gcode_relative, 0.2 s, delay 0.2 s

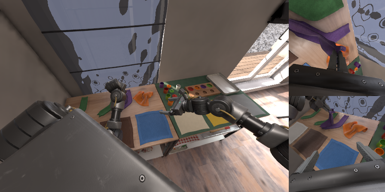R 509 147 969, 0 79 -62, 100 0 0, 110. L 492 499 887, 48 18 -86, 86 10 50, 4. Base. Head 34 49. Camera 115 44 1500, 54 37 -75, 56 -83 0

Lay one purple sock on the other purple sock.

T2 G91 G1 X12.0 Y2.4 Z-8.9 A-0.7 B0.9 C1.4 S0.0
